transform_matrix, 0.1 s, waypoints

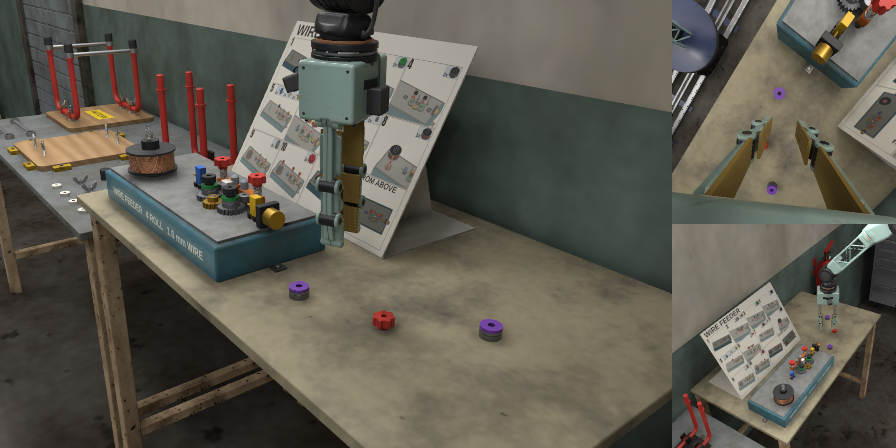R 856 43 948, 0 1 -100, 89 46 0, 48. Base. Camera 309 -644 1308, 57 73 -38, 79 -61 1
matrix: -0.458 0.889 0.000 0.856 0.889 0.458 0.006 0.043 0.005 0.002 -1.000 0.948; gripper: 0.048
base: 0.000 0.000 0.000

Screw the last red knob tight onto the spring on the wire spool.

matrix: -0.534 0.846 0.001 0.856 0.846 0.534 0.001 0.027 0.001 0.001 -1.000 0.941
